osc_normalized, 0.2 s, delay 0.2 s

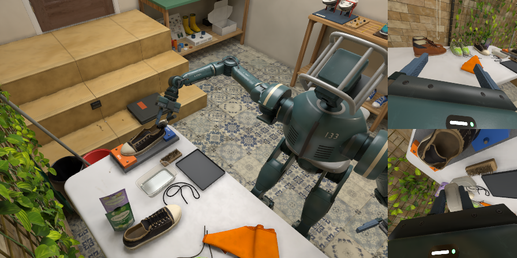R 392 -582 905, 71 21 -67, -66 53 -53, 32. L 326 337 939, 88 -47 -7, -48 -87 -10, 110. Base. Camera 931 163 1759, -51 -50 -70, -69 72 -1

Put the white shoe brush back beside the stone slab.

[0.174, 0.043, -0.007, -0.320, -0.021, 0.319, 1.00, 0.000, 0.000, 0.000, 0.000, 0.000, 0.000, -1.00, 0.000, 0.000, 0.000]
